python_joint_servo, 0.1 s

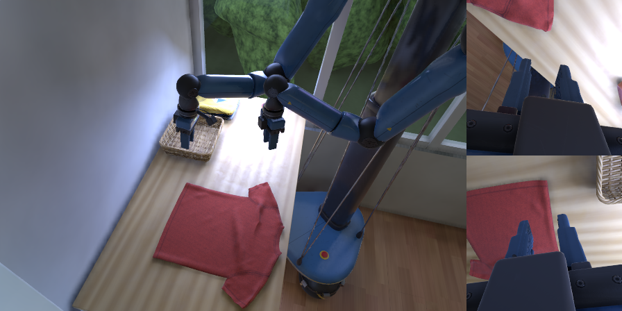R joints 6 24 82 2 -99 40, 600 -267 237, 12 2 -99, -72 -69 -10, 33. L joints -54 15 95 -5 -114 40, 349 -118 237, 3 10 -99, -21 -97 -10, 33. Torso joints 842. Base. Camera 883 456 1036, -37 -55 -75, -85 52 3
right.servo_j([0.112, 0.415, 1.430, 0.032, -1.727, 0.706])
right.gripper.move(0.033)
left.servo_j([-0.935, 0.267, 1.652, -0.089, -1.984, 0.690])
left.gripper.move(0.033)
torso.move(0.842)
base.move(0.000, 0.000, 0.000)

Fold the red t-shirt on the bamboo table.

right.servo_j([0.112, 0.415, 1.436, 0.032, -1.732, 0.706])
left.servo_j([-0.934, 0.268, 1.657, -0.089, -1.989, 0.690])
torso.move(0.837)
base.move(0.000, 0.000, 0.001)
